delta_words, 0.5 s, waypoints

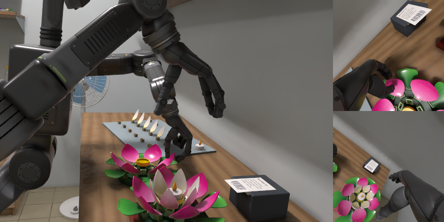R 49 123 610, 0 100 0, 97 0 25, 96, tips 15 -12 123, 21 106 124, 4 106 125, -13 107 122, -28 104 102. L 45 350 954, -27 96 -6, -95 -28 -13, 21, tips 15 -29 124, 23 -65 125, 6 -65 126, -10 -41 61, -22 -40 55. Base. Camera 425, 1 21 98, 100 -6 0

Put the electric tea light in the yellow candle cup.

R right 0 tipaway 0t500500500 L right 3 up 15 open 1t500501500i500500500m500500500r500500505l501500503 B500500500
